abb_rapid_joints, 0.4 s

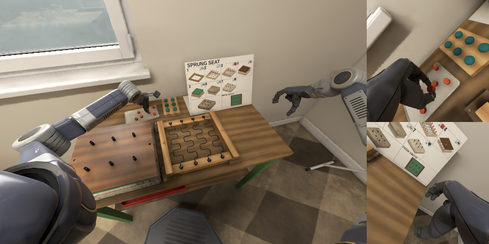R joints 48 80 -68 53 84 -68 -26, 654 -354 171, 0 0 -100, 90 43 0, 72, tips 15 3 125, 23 90 126, 6 91 126, -10 40 66, -21 39 60. L joints 55 70 -85 81 44 -63 45, 607 324 74, 0 1 -100, -97 -25 0, 4, tips 15 -33 124, 15 -61 125, 7 -44 65, -9 -41 58, -21 -41 52. Torso joints 514. Base. Head 11 50. Camera 110 15 611, 63 13 -77, 19 -98 0
T_ROB_R: MoveAbsJ [47.9,79.9,-67.5,53.4,83.5,-67.6,-25.9], vmax, fine, tool0;
T_ROB_R: g_MoveTo 72.1;
T_ROB_R: Set_thumb [15.0,3.1,124.6];
T_ROB_R: Set_index [23.5,89.8,125.7];
T_ROB_R: Set_middle [6.0,90.7,125.7];
T_ROB_R: Set_ring [-10.2,40.2,65.9];
T_ROB_R: Set_little [-21.3,39.1,59.5];
T_ROB_L: MoveAbsJ [54.8,70.1,-85.4,80.6,44.0,-63.2,44.9], vmax, fine, tool0;
T_ROB_L: g_MoveTo 4.3;
T_ROB_L: Set_thumb [15.4,-33.2,124.0];
T_ROB_L: Set_index [15.5,-61.0,125.0];
T_ROB_L: Set_middle [6.6,-44.0,65.2];
T_ROB_L: Set_ring [-9.4,-40.6,57.5];
T_ROB_L: Set_little [-21.5,-40.9,52.1];
Set_torso [513.6];
Set_base [0.0,0.0,0.0];
Set_head [11.2,49.8];

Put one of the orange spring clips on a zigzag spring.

T_ROB_R: MoveAbsJ [47.9,79.9,-67.5,53.5,83.5,-67.7,-25.9], vmax, fine, tool0;
T_ROB_R: g_MoveTo 72.7;
T_ROB_R: Set_thumb [15.1,2.8,124.6];
T_ROB_R: Set_index [23.4,89.4,125.7];
T_ROB_R: Set_middle [6.0,90.9,125.8];
T_ROB_R: Set_ring [-10.3,40.4,65.3];
T_ROB_R: Set_little [-20.9,39.1,59.5];
T_ROB_L: MoveAbsJ [41.4,69.9,-85.0,80.2,38.5,-69.6,57.3], vmax, fine, tool0;
T_ROB_L: g_MoveTo 0.0;
T_ROB_L: Set_thumb [16.1,-43.9,120.8];
T_ROB_L: Set_index [17.4,-51.0,121.6];
T_ROB_L: Set_middle [6.5,-44.0,62.7];
T_ROB_L: Set_ring [-10.4,-41.3,56.7];
T_ROB_L: Set_little [-21.4,-41.6,51.1];
